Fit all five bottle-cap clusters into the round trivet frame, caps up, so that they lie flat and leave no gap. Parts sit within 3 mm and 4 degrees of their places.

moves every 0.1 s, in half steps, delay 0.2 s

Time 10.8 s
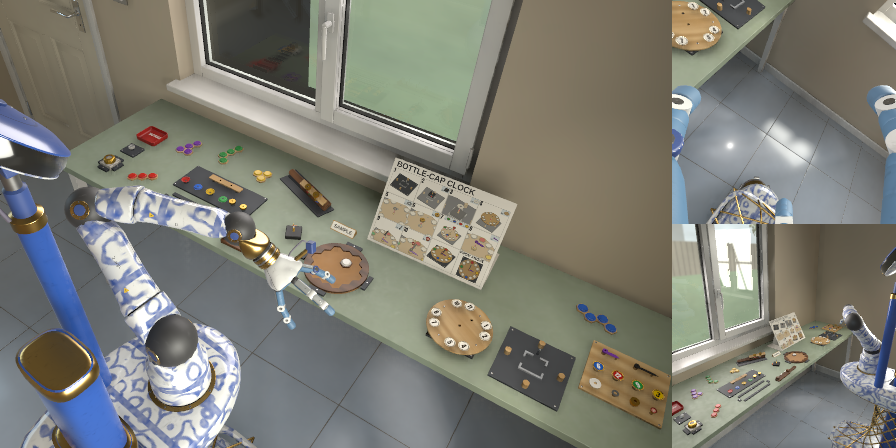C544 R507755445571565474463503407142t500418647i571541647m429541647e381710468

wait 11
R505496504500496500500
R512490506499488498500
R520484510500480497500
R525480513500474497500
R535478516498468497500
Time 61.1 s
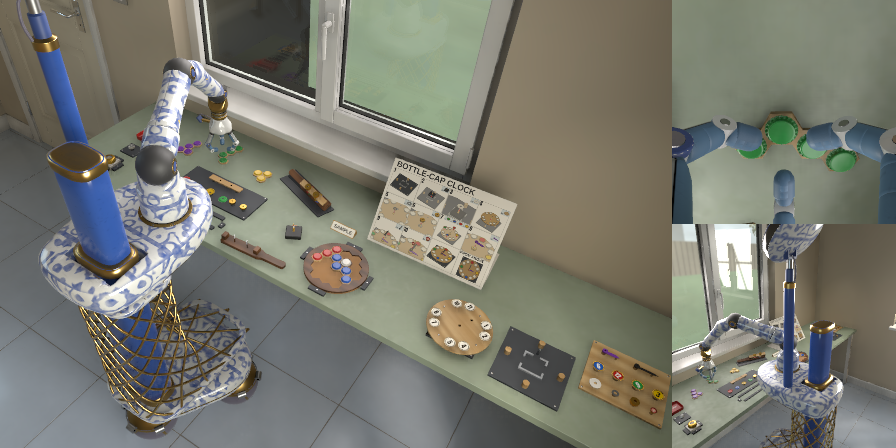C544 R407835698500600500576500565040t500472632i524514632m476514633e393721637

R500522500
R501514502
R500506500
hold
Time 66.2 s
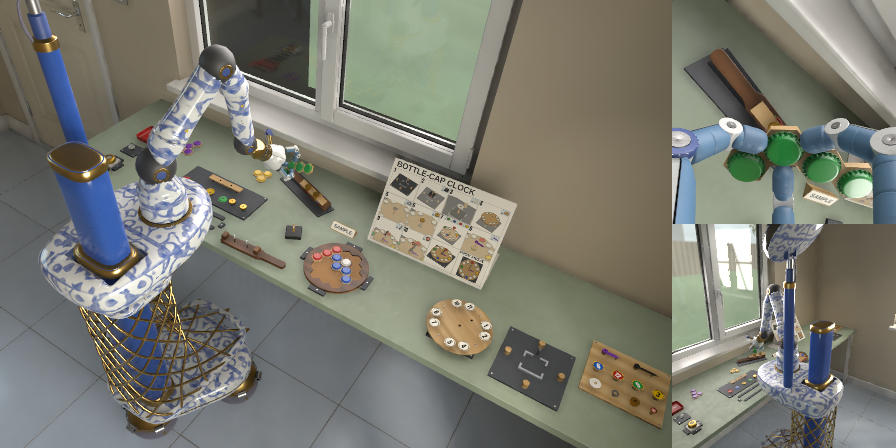C544 R483802632558567546577473443029t500477632i520511632m480510633e434682584

R577500409517540493500
R577500409515538497500
R576500407513536501500
R574500409511536502500
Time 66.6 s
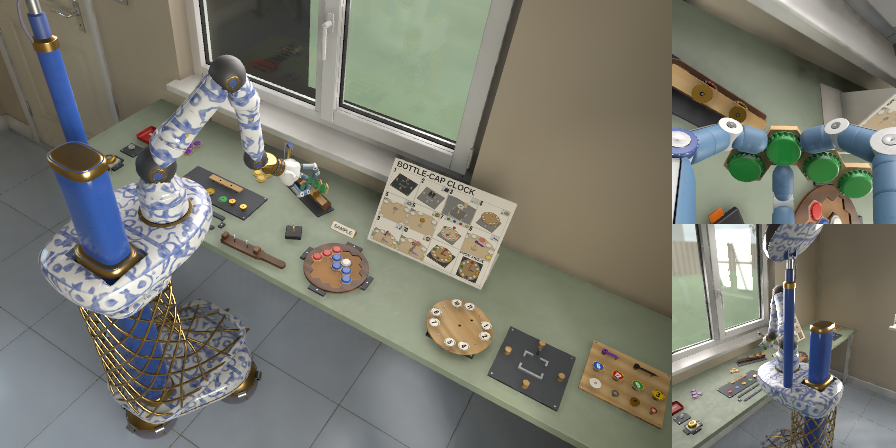C544 R501802612571561535556480420029t500477632i520511632m480510633e442685576

R573500407512536507500
R571500408506534524500
R569500412501530542500
R563504418498526552500
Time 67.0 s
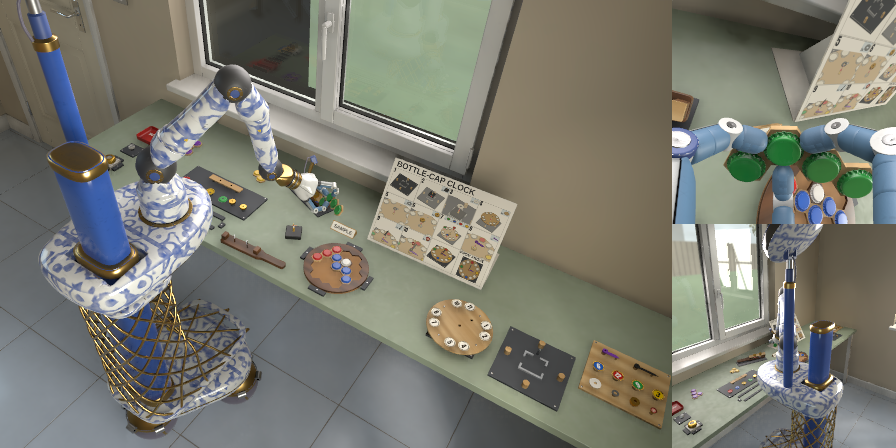C544 R518802591575562521533491406029t500477632i520511632m480510633e446686567

R558514424497522557500
R552530433499518560500
R545546442499516560500
R539560450501518559500
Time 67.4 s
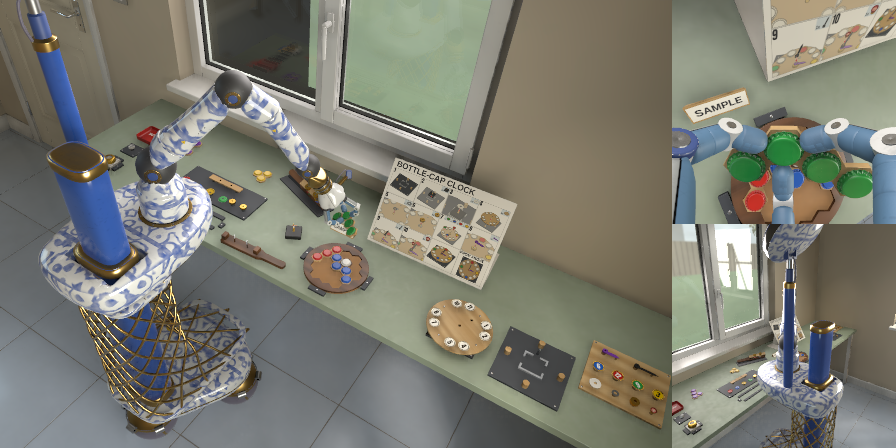C544 R531805573548587508517500401029t500477632i520511632m480510633e447687561

R533568459500518555500
R525570469501514545500
R516566480502510532500
R508558487500506519500
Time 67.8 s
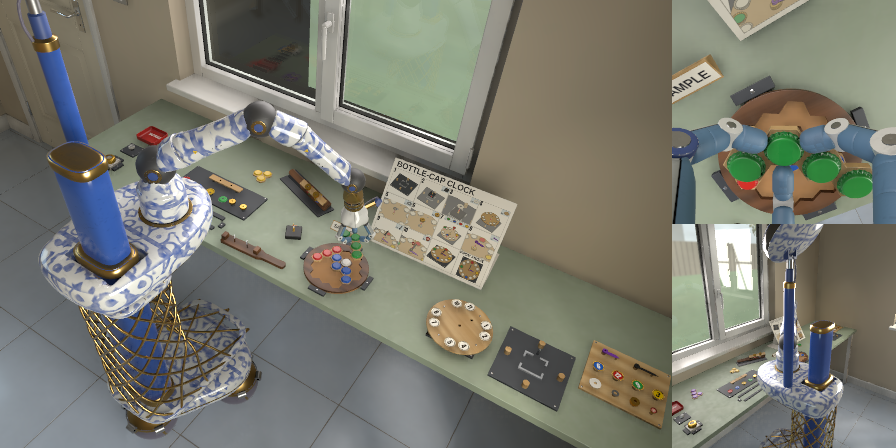C544 R538820562508600505503505400029t500477632i520511632m480510633e464708561

R504548495499502510500
R502530499
R503514501
hold
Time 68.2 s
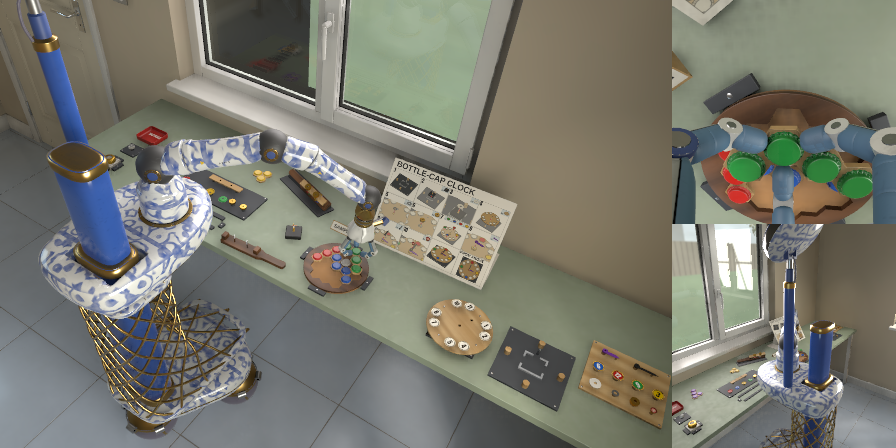C544 R539832560493600506499505400029t500477632i520511632m480510633e472728559

hold
hold
R500506500502502499500
R502512499503502498500
R501512497
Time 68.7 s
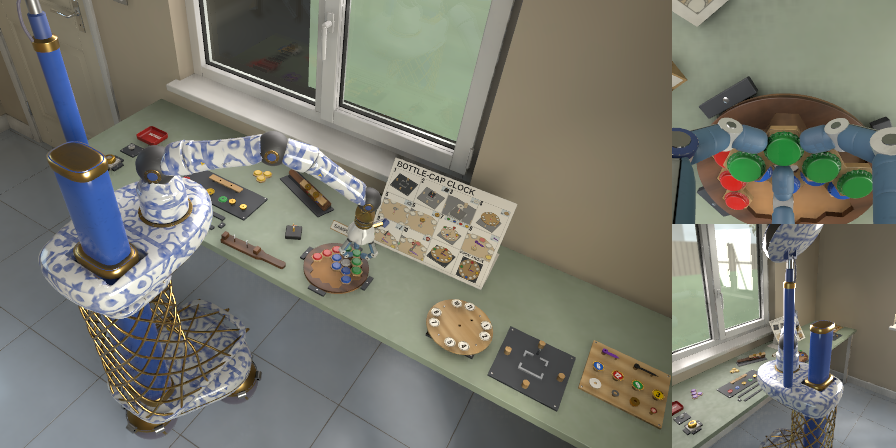C544 R539833560494600506499506400029t500477632i520511632m480510633e472730559

R499510498
R500508500
R500506500
R500506500
